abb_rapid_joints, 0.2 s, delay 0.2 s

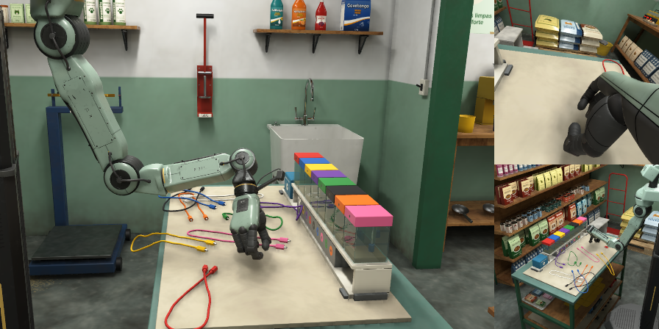R joints 23 16 87 -38 -96 109, 533 -338 48, 30 -18 -94, -65 -75 -6, 16, tips 22 33 129, 23 84 131, 7 52 90, -14 49 80. Torso joints 746. Base. Camera 31 -1440 595, 37 90 -24, 93 -37 2
MoveAbsJ [23.0,16.3,87.4,-37.8,-95.7,108.5], vmax, fine, tool0;
g_MoveTo 15.8;
Set_thumb [22.2,33.1,129.0];
Set_index [22.5,83.6,130.6];
Set_middle [7.4,52.4,90.0];
Set_ring [-13.5,48.6,79.7];
Set_torso [745.7];
Set_base [0.0,0.0,0.0];

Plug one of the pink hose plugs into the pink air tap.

MoveAbsJ [7.8,17.8,83.6,-42.2,-101.1,122.4], vmax, fine, tool0;
g_MoveTo 5.3;
Set_thumb [22.2,38.0,127.6];
Set_index [24.2,71.9,129.4];
Set_middle [7.4,52.4,89.0];
Set_ring [-13.5,48.6,79.8];
Set_base [0.2,0.0,0.0];
